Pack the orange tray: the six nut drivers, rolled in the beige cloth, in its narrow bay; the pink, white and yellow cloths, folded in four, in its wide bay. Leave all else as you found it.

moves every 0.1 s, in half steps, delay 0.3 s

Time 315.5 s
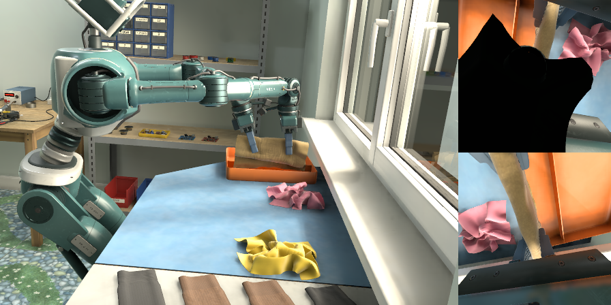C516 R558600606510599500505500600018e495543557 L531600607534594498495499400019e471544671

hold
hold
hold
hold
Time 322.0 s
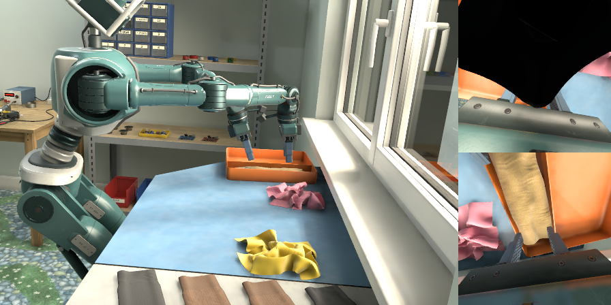C516 R559605611511599506499494600050e494547560 L527605611535594506502506400050e471545672

hold
L499500498
hold
hold
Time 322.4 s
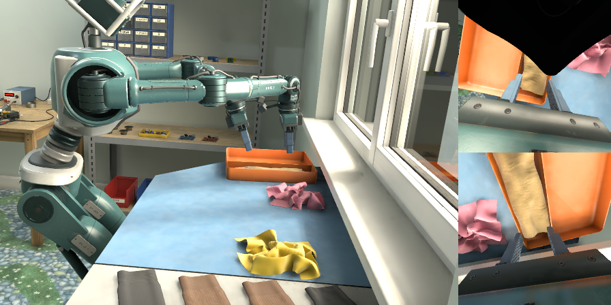C516 R559598611511599506499494600050e494543560 L525598611535593506502506400050e471542674

hold
R494492472500512500500 L503496508501508502500e498490504
R486482443498524501497 L504492515502516503500
R485476428500528503500e509472416 L505490516504520505500
R485478434500530503497e501476422 L503494518505520504503
R485484434501530502500e500486424 L505496519505522504500
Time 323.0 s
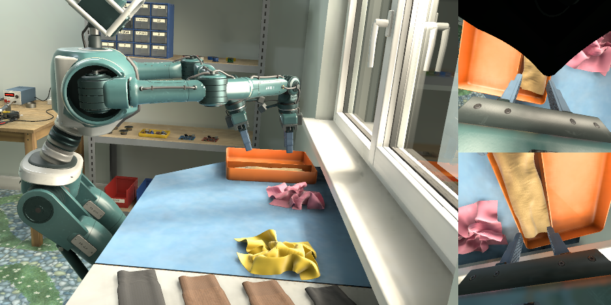C516 R558598609511599506502494600050e495543557 L525598612534594505500506400050e470541674

R485488434501530502500e497490430 L506496518506526505500
R486492438501532502500e493490438 L509500516506530505500
R485496444502532503497e490492444 L511504514508532507500
R486498448502532503500 L512504513509532506500
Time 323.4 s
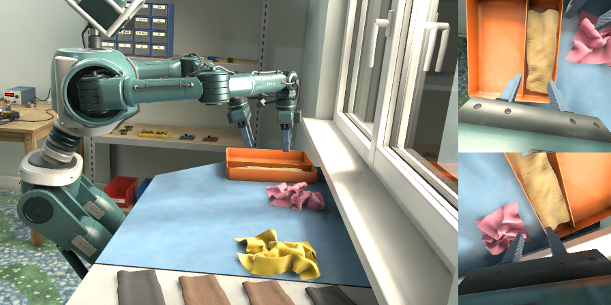C516 R555594596511599503522494597045e496538538 L526596615533594504486509401053e469539677

R486498453501530502500 L514504512509534506500
R486498455502530499500 L514506512509534506500
R487498457503530500500 L514506512509534506500
R487498457503528500500 L516506511508534504500
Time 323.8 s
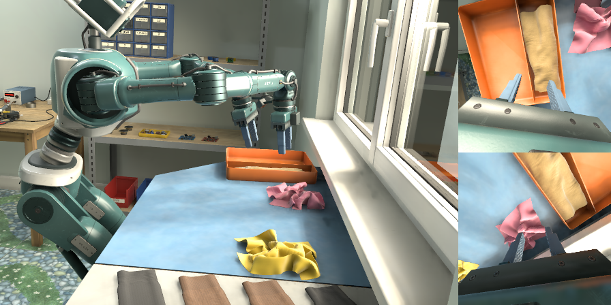C516 R552592582511599502545493589042e493537525 L528597619529596502463513408053e469540678

R488500458503528500497 L516506511508534504500
R490500460501528502500 L514506509508534504500
R490500460501526502500 L516506511506536505500
R488500461502526499500 L516506511506536505500
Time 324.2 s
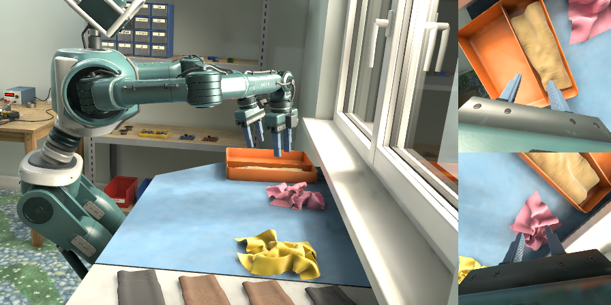C516 R548591571512599501566491575042e490536515 L532598622525597501438517424053e469541677

R488498461502528499500 L516508511506534505500e505496486
R488498461503528500500e482494466 L517508509508534504500e502498483
R488500461503526500497e481494469 L517506509508534504503
R489500463503526500500 L517510509506534505500
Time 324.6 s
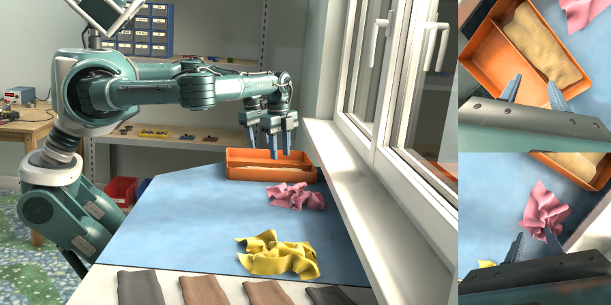C516 R546591563512599500580490559039e487537508 L536599624522598500419518444053e470543676

R489500463503526500500 L517510509504536505500
R489500463503526498500 L517512509505536504500
R488498464503526498500 L518512511505534504500
R490498467503522500500 L519516508505530504500
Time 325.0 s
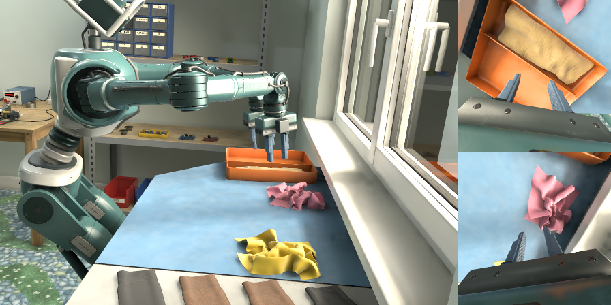C516 R543591555513599500590489543036e483536501 L539601626518598500408517465056e471544672

R492500476501518502500 L519520505502522503500
R496500488500510500500 L516530501501512502500
L512538499
R500500500 L509544496
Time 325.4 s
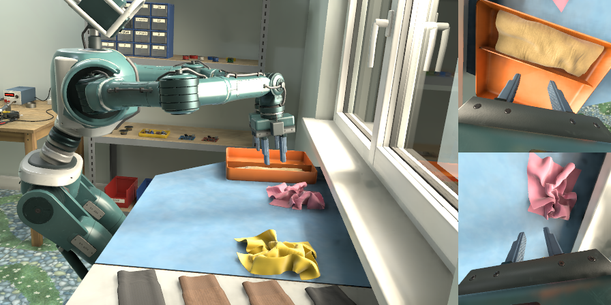C516 R541591547514599499596487524036e478537494 L543603628515599499401515491056e472546668

L509542496
L505538494
L504530495
L502520489
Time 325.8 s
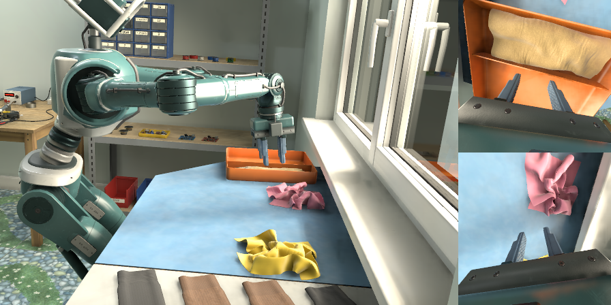C516 R540591545514599499597487518036e478537493 L546612628513599499401513499056e473551663

L501514484
L498506481500502500500
L498502481500504500500
L501500482500504500500
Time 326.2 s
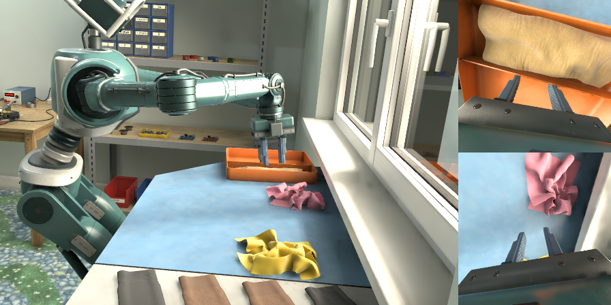C516 R540591545514599499597487518036e478537493 L547618626514599499401514499056e473555659

L500500480500506500500
L500500480502506499500
L502500483502506499500
L502500483500506500500
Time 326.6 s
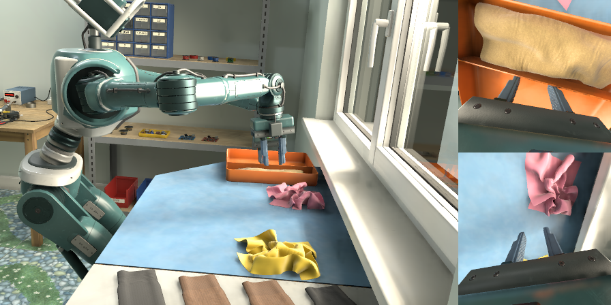C516 R540591545514599499597487518036e478537493 L547619623514599499401514501056e473556655

L501500484500504500500
L500500487500504500500
L500498493
L500494500500502500500
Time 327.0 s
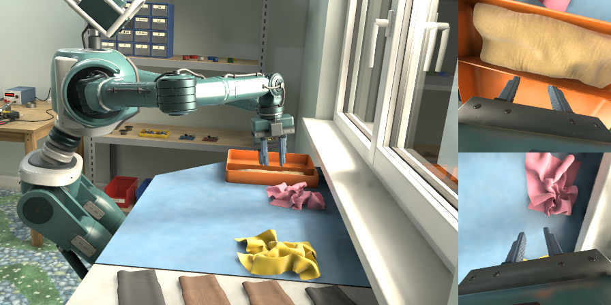C516 R540591545514599499597487518036e478537493 L547619619514599499401514505056e473556651

L502488506
L500474507
L497462502e504472515
L494452499
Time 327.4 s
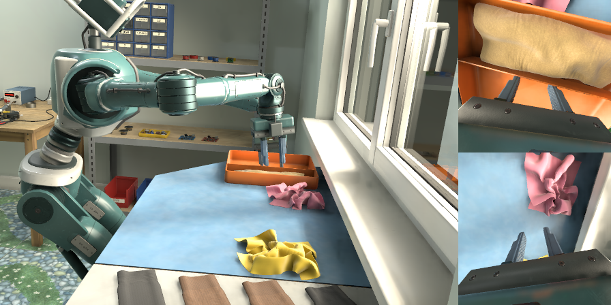C516 R540591545514599499597487518036e478537493 L547619617514599499401514507056e472556650

L493444500
L490436500
L492434499
L494458499
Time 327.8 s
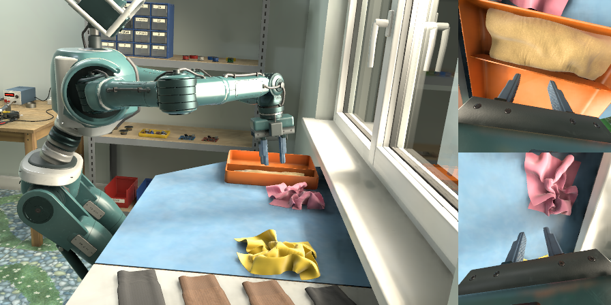C516 R540591545514599499597487518036e478537493 L547611617514599499401514508056e473550653

L499486498
L500500500
hold
hold
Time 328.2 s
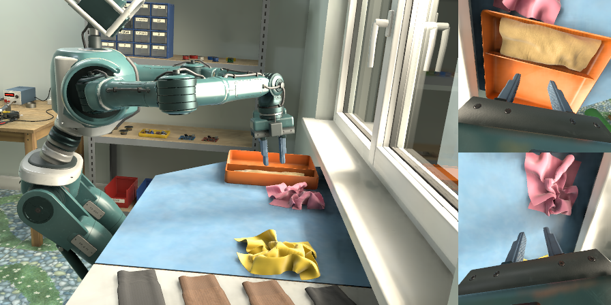C516 R540591545514599499597487518036e478537493 L545599617514599499401514508056e473544656

hold
R501500504 L501500504 B500499499
R501500512500498500500 L498500511500498500500 B500498497
R502500519 L497500520 B500496495
R502500526500498500500 L496500528500498500500 B499494494
R504500532500496500500 L495500534500496500500 B499492492
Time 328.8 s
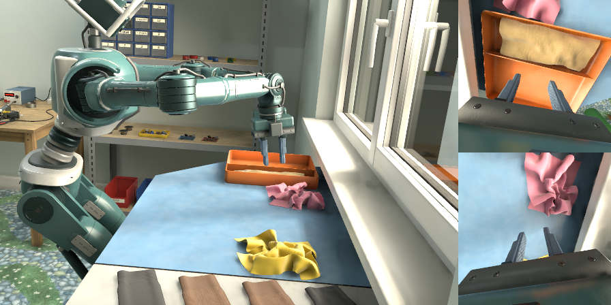C516 R540591545514599499597487518036e478537493 L545598617514599499401514508056e473544656

R505500539500496500500 L493500538500496500500 B499491490
R507500545500496500500 L494500545500496500500e496494544 B500490488
R506500551500494500500 L492500552501494502500e489490548 B500489487
R505500556500492500500 L491500557500492500500 B499488486
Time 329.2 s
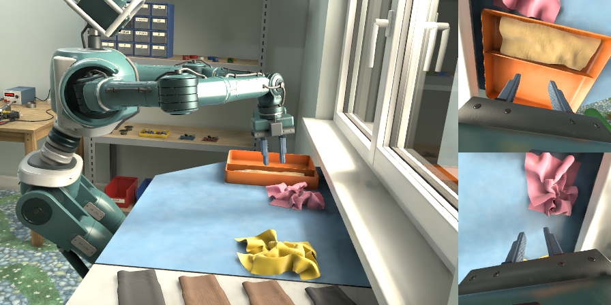C516 R540591545514599499597487519036e479536493 L545598618514599499401514508056e474544658

R505502559500494500500e523494540 L490500560500494500500 B499487484
R506498564502494499500e523488543 L488498564500494500500 B499485483
R507500565502492499500 L490500566500492500500 B499485483
R507500568500492500500 L489500568500492500500 B498484483
